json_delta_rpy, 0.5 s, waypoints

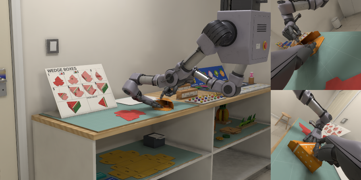R 518 -95 857, 14 29 -95, 42 85 32, 0, tips 33 78 94, 26 106 123, 5 40 64, -11 37 59, -27 36 54. L 558 58 781, 2 -17 -98, 31 94 -16, 30, tips 56 -104 74, 30 -142 98, 5 -154 101, -20 -144 98, -44 -122 85. Base. Camera -736 1781 1297, 62 -77 -17, -78 -63 0

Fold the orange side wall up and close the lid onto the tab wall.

{"right": {"position": {"x": 0.1, "y": 1.3, "z": -8.3}, "rotation": {"roll": -1.6, "pitch": 0.9, "yaw": 0.0}, "thumb": {"thumb_x": 0.4, "thumb_y": 0.0, "thumb_z": 0.7}, "index": {"index_x": 0.1, "index_y": 1.8, "index_z": -1.7}, "middle": {"middle_x": 0.0, "middle_y": 0.0, "middle_z": -0.1}, "ring": {"ring_x": 0.2, "ring_y": 0.0, "ring_z": -0.1}, "little": {"little_x": 0.1, "little_y": -0.1, "little_z": 0.1}}, "left": {"position": {"x": -2.5, "y": 2.8, "z": -8.1}, "rotation": {"roll": 2.6, "pitch": -0.5, "yaw": 0.0}, "grip": 0.15, "thumb": {"thumb_x": -0.1, "thumb_y": -0.1, "thumb_z": 0.0}, "index": {"index_x": -2.0, "index_y": 10.8, "index_z": 9.7}, "middle": {"middle_x": 0.0, "middle_y": 8.0, "middle_z": 8.5}, "ring": {"ring_x": -0.1, "ring_y": 0.0, "ring_z": 0.0}, "little": {"little_x": -0.2, "little_y": -0.6, "little_z": -0.7}}}
